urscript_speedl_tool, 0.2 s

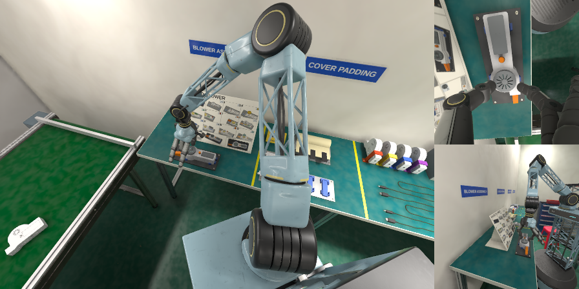R -149 800 622, 0 100 0, -46 0 -89, 43, tips 0 -34 176, 30 125 157, 0 32 178, -30 124 157. Camera 1713, 0 78 62, 100 0 0

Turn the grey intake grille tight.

speedl(in_tool([0.005, 0.004, 0.003, 0.00, -0.01, -1.53]), a=5)
rq_move(182)
set_thumb([0.000, 0.000, 0.000])
set_index([0.000, 0.000, 0.000])
set_middle([0.000, 0.000, 0.000])
set_ring([0.000, 0.000, 0.000])
